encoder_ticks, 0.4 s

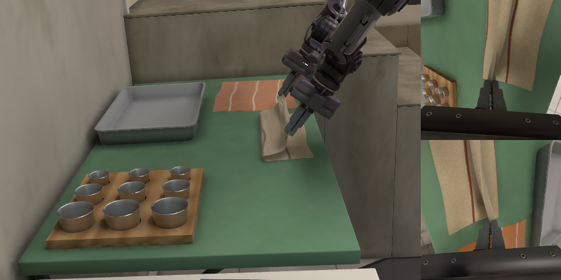R joints 32 58 -87 124 3 -66 -5, 397 -147 73, 59 0 -81, 81 0 59, 2. L joints 69 53 -121 124 -14 -64 31, 399 156 72, 60 0 -80, -80 0 -60, 2. Torso joints 836. Base. Camera 485 1456 556, 8 -93 -36, -100 -5 -8
2416,2704,1062,3458,2084,1295,1992,2,2834,2652,670,3456,1886,1324,2397,2,836,0,0,2048

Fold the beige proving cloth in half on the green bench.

2565,2621,698,3402,2609,1326,1740,0,2883,2528,393,3417,2420,1278,2136,0,836,0,0,2048
